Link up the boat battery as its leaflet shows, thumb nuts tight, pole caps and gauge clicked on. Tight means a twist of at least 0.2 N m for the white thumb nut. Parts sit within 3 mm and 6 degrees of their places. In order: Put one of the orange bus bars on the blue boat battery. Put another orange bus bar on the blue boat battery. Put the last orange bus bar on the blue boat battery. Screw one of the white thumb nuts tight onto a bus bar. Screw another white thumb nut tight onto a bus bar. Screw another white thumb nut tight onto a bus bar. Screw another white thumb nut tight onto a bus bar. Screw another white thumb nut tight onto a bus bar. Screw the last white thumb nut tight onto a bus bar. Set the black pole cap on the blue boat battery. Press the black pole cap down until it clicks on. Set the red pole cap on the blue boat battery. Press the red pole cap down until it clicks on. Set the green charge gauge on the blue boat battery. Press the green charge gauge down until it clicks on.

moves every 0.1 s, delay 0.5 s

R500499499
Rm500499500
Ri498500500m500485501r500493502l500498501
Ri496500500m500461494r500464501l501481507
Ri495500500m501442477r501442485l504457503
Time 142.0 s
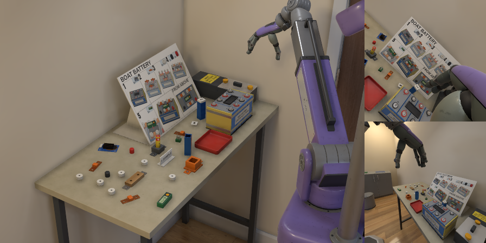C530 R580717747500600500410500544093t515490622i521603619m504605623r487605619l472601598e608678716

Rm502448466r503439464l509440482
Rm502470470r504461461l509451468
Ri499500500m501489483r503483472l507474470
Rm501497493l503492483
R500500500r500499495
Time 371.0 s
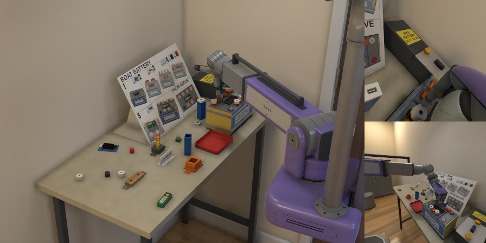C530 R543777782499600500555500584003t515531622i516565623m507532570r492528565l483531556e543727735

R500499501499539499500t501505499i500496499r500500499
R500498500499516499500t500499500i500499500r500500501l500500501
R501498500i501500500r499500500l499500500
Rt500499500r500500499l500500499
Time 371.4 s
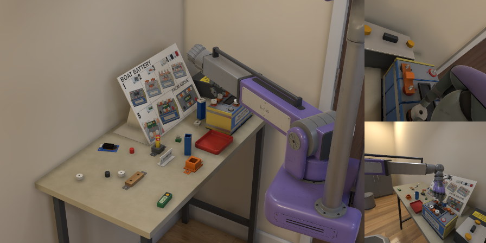C530 R543777782499600501599501511003t515532622i516565623m507532570r492528565l483531556e529727753

Rt500499500i500501500r500500499l501500500
Rt501498500i500501500l501500500
hold
R500499499500493500500
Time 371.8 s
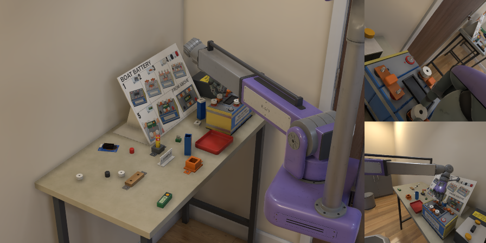C530 R543777783500600501597500476005t514530622i516567623m507533570r492528565l483531556e527726763

R501498499500471500500t500497500i500501500m500502505r500501505l500500506
R501498498500452500500m500502506r500501506l500500505
R501498498500444499500r500501506
R500498499501443499500i499500500m500500507r499501506l500501507
R501498499501442500500m499501509r499502506l499501508
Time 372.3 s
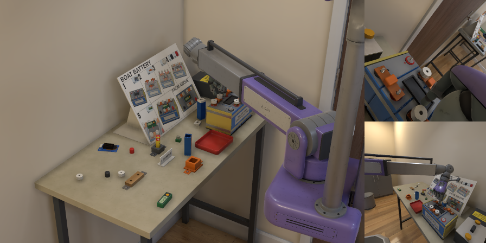C530 R543777783500600500598500480007t515528622i516568623m507533570r492528565l483531556e527726762

R501498499501442501500i499501500m499502509
R501499499502442501500r500501503l500501502
R501499499502442501500m500501503l500501502
R501498500501443501500l500501502
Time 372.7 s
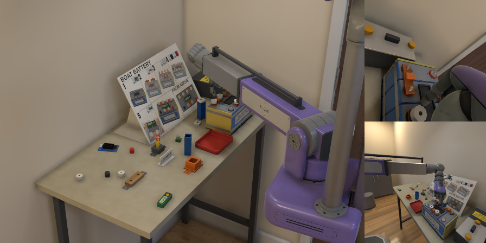C530 R543777783501600499584500554011t515526622i516569623m507534577r492529572l483531562e534726743

R501498500501444501500l500500503
R501499500501445501500l500500502
R501499500501445501500
R501499500500443501500
